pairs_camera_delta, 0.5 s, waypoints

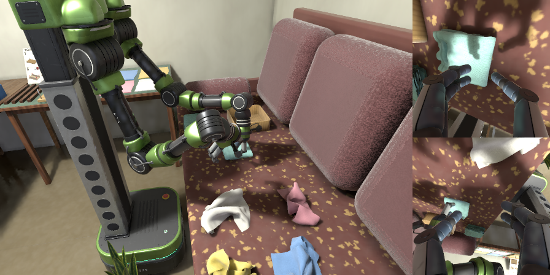R 71 57 916, -1 53 85, -87 41 -27, 70, tips 0 -44 146, 12 43 147, -12 43 147. L 158 42 1153, -1 60 80, 15 79 -59, 36, tips 0 27 146, 12 -26 146, -12 -25 146. Base. Camera 1454, -5 -84 -55

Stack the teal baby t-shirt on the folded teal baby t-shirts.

R: position x=+0 y=+0 z=+0 grip=+1 thumb thumb_x=+0 thumb_y=+0 thumb_z=+0 index index_x=+0 index_y=+0 index_z=+0 middle middle_x=+0 middle_y=+0 middle_z=+0 | L: position x=+2 y=+45 z=+38 rotation rx=-0.1 ry=+0.0 rz=-0.1 grip=+1 index index_x=+0 index_y=+0 index_z=+0 middle middle_x=+0 middle_y=+0 middle_z=+0 | base forward=+0 left=+0 turn_left=+0.0
